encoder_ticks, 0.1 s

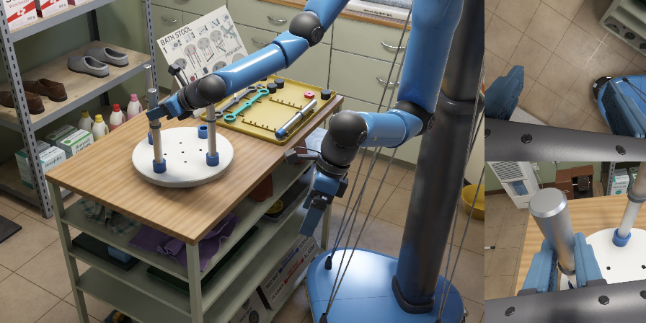R joints -28 37 41 -59 -57 -97, 730 -54 226, 73 -43 -52, -51 -86 0, 24. L joints 44 -3 118 11 -100 124, 376 450 231, 31 4 -95, -24 -96 -12, 94. Torso joints 842. Base. Camera 595 1431 1047, -6 -83 -56, -100 8 -1
1732,2473,2517,1372,1397,945,24,2550,2016,3389,2169,905,3457,94,842,0,0,2048

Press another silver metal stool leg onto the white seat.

1736,2464,2538,1393,1393,922,0,2547,2019,3389,2167,903,3460,94,841,0,0,2048
